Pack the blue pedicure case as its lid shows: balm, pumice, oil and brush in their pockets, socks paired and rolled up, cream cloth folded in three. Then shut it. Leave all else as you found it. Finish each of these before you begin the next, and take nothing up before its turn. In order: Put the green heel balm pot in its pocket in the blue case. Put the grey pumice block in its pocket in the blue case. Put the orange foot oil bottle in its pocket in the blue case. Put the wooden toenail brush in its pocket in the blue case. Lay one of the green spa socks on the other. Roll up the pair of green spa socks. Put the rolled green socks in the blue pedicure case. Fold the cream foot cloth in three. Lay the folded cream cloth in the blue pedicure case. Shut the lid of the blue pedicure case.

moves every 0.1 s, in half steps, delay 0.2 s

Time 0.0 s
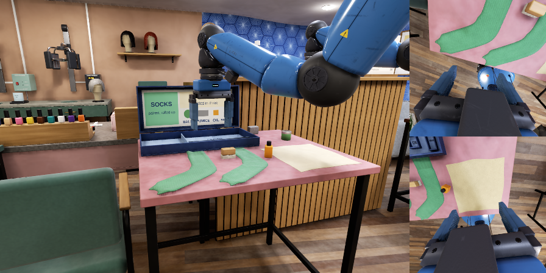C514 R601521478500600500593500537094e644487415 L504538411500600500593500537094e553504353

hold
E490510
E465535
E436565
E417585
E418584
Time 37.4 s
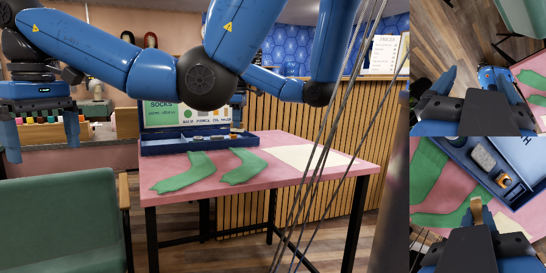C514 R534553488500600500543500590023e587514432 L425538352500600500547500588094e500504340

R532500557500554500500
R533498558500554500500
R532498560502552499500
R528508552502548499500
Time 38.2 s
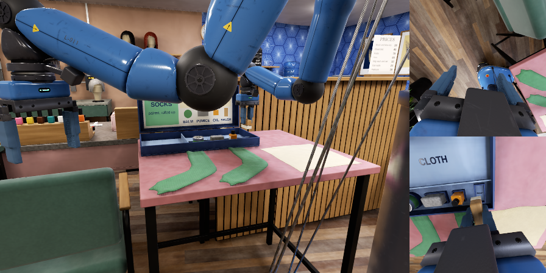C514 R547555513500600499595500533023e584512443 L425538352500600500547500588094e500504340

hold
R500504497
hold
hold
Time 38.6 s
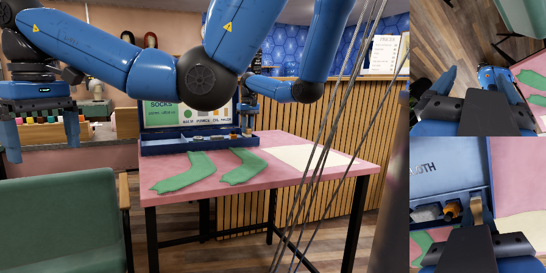C514 R548565514500600500596500528023e584512443 L425538352500600500547500588094e500504340

R500508500 L500500500500500500460
R501520502 L500500500500500500460
R500526500 L500498500500500500460
R500524500
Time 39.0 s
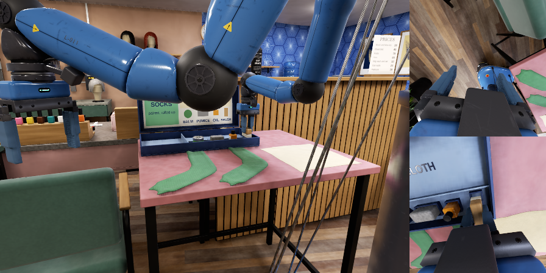C514 R548566514500600500596500528023e584512443 L425538352500600500547500588094e500504340

R500524500 L500500500500500500460
R500522500 L500500500500500500472
R500514500
hold
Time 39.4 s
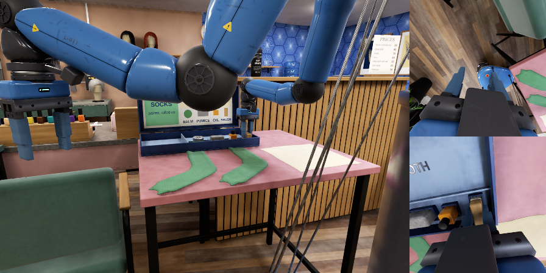C514 R548571514500600500596500528023e584512443 L425538352500600500547500588054e500504340

hold
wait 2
R502500499500502500510
hold
R500500500500500500500
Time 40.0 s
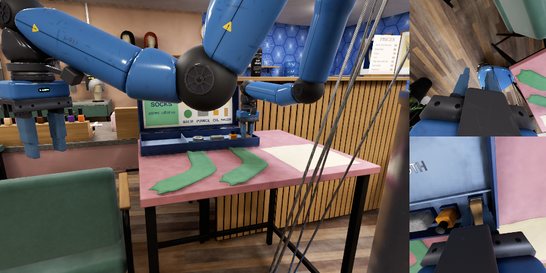C514 R548573514500600500596500528023e584512443 L425538352500600500547500588037e500504340

hold
R500484500 L520506512501502504500
R500456500 L551516533503504510500
R500436497500496500500 L574524548505504509500
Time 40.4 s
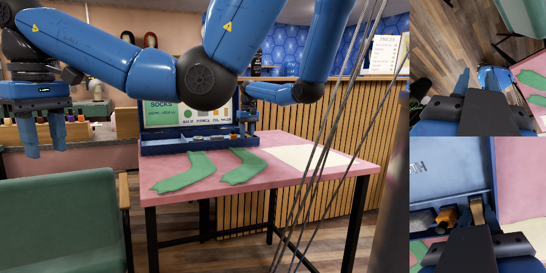C514 R548573514500600500596500528033e584512443 L425538353500600500547500588037e500504340

R499428493500488500500 L583526553503504503500
R494442487500478500500 L585526551500504497500
R489474481500464500500 L582526551500504494500
R488498473499454498500 L582528551502506493500
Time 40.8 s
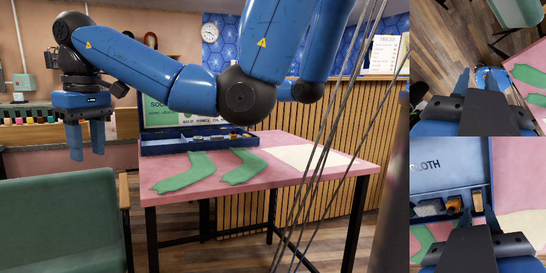C514 R548559513500600500594500534033e584512443 L441543363495600502550501587037e515510340

R487508472499450498500 L582528551502506493500
R486512470500450500500 L584526550501504492500
R488514471500450500500 L584526550500504494500
R488512471498450501500 L583526553500504497500
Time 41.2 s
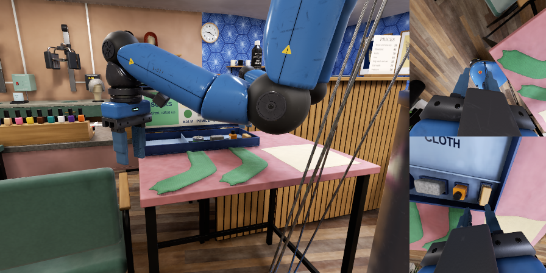C514 R545559508501600500577500564033e584513440 L459550374500600503553498585037e527513339

R486512470498450501500 L583526553503504497500
R486514470500450500500 L582526551503506497500
R487514472500450500500 L582526551503506497500
R486512470500450500500 L582528551503504497500
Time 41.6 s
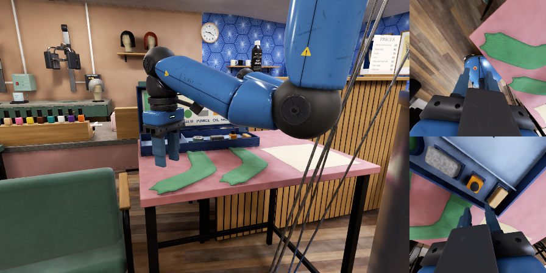C514 R542562501500600500547500588033e586513436 L478555386502600503556496583037e537514336

R486512470500450500500 L581526552502504499500
R487512472500450500500 L582526551502504499500
R488514471498450501500 L582526551503506497500
R488514471498450501500 L582528551503506497500
